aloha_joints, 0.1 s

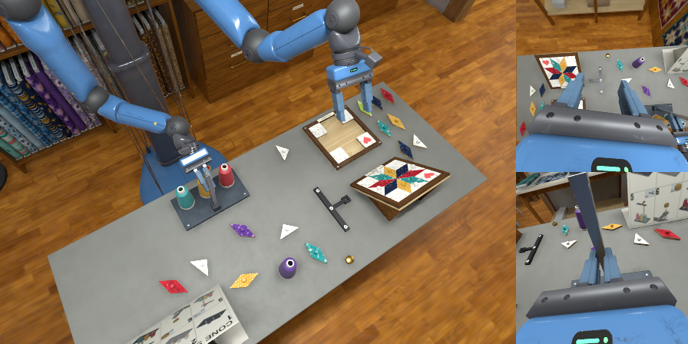R joints -36 2 94 -49 -47 -125, 580 -1 1052, 91 -1 -41, -1 -100 0, 13. L joints 17 57 81 14 -104 155, 748 366 1375, 59 -6 -81, -24 -97 -10, 63. Torso joints 845. Base. Camera 1042 -123 2005, -39 27 -88, 54 84 1
[0.297, 0.993, 1.420, 0.242, -1.813, 2.705, 0.67, -0.631, 0.033, 1.640, -0.847, -0.820, -2.186, 0.14, 0.845, 0.000, 0.000, 0.000]

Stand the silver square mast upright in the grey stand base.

[0.297, 0.995, 1.415, 0.241, -1.810, 2.705, 0.67, -0.627, 0.036, 1.599, -0.858, -0.797, -2.158, 0.00, 0.845, 0.000, 0.000, 0.000]
